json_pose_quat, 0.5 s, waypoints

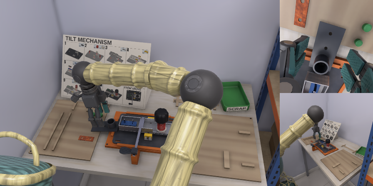R 677 -17 66, -2 -15 -99, 100 -7 -1, 73. Camera -174 -305 967, 74 10 -66, 10 -99 -4
{"arm": {"position": [0.677, -0.017, 0.066], "rotation": [0.050, 0.729, 0.681, -0.061], "gripper": 0.073}}

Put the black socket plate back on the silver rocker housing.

{"arm": {"position": [0.676, -0.016, 0.052], "rotation": [0.048, 0.727, 0.682, -0.059]}}
